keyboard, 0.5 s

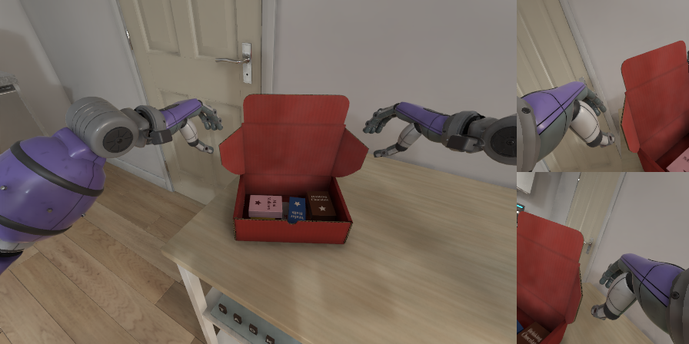R 258 241 444, -39 81 45, -14 -53 84, 45, tips 15 17 124, 21 76 126, 4 77 125, -13 77 121. L -104 240 459, 43 81 41, -22 53 -82, 45, tips 15 -17 125, 21 -77 126, 4 -77 125, -13 -77 121. Base. Camera 1196, 0 60 80, 100 0 0

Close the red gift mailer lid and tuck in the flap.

R> a11 f4 w5 i1 e6 l3 L> d11 f4 w5 i1 q6 j3
